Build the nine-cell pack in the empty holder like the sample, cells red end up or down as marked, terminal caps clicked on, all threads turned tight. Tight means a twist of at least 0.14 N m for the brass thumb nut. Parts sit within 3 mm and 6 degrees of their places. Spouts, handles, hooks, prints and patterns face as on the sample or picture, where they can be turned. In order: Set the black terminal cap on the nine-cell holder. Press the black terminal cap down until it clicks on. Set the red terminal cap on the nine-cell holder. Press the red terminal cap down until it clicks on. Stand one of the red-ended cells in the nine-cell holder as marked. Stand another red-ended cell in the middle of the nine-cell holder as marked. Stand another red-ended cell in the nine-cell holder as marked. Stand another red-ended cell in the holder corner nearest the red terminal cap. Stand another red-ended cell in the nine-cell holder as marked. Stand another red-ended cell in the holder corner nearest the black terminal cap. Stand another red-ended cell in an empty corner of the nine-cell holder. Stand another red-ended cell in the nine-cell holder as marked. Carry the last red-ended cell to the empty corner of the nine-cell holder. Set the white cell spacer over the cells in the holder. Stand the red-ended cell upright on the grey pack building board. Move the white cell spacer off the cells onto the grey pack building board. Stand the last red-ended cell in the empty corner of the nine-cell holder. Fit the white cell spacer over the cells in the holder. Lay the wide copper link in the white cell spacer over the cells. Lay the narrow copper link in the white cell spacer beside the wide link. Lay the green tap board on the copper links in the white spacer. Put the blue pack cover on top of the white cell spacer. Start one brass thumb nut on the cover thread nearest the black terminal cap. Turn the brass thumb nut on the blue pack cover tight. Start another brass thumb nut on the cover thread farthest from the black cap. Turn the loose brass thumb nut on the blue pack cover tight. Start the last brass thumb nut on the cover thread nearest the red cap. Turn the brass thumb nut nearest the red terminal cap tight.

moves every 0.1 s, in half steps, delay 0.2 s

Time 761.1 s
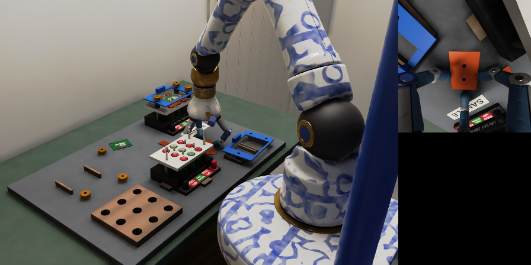C529 R505652509500600500405500531050t500465634i529518634m473516633e534526466

Rt500505498m504498498
R498506501
hold
hold
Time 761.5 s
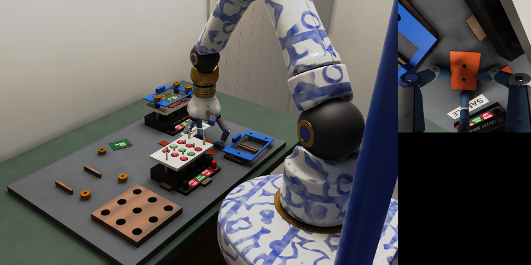C529 R505651509500600500405500531046t500465636i527518633m478513630e534526466

R500500500
R500496500i496493497
R500488500
R500482500
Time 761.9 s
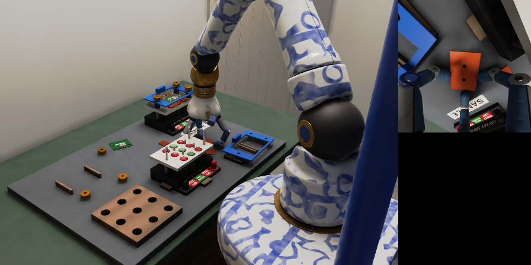C529 R505651509500600500405500531046t500465636i527518633m478513630e534526466

R500480500
R500482500
R500488500
hold
